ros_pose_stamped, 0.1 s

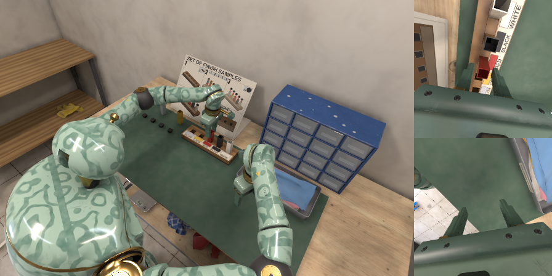R 505 -162 162, -1 0 -100, 100 0 -1, 66. L 608 213 96, 0 -1 -100, -93 -37 1, 36. Base. Camera 137 -433 884, 40 57 -72, 85 -53 5
right_pose: {position: {x: 0.5053, y: -0.1619, z: 0.1616}, orientation: {x: -0.709, y: -0.706, z: 0.001, w: 0.003}}
right_gripper: {position: 0.0663}
left_pose: {position: {x: 0.6078, y: 0.2126, z: 0.0957}, orientation: {x: 0.827, y: -0.563, z: 0.001, w: 0.005}}
left_gripper: {position: 0.0363}
base: {forward: 0.0000, left: 0.0000, turn_left: 0.000}

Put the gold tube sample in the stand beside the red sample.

right_pose: {position: {x: 0.5053, y: -0.1621, z: 0.1616}, orientation: {x: -0.709, y: -0.706, z: 0.001, w: 0.002}}
left_pose: {position: {x: 0.6031, y: 0.2277, z: 0.1280}, orientation: {x: 0.826, y: -0.563, z: 0.002, w: 0.004}}
base: {forward: 0.0000, left: -0.0001, turn_left: 0.000}
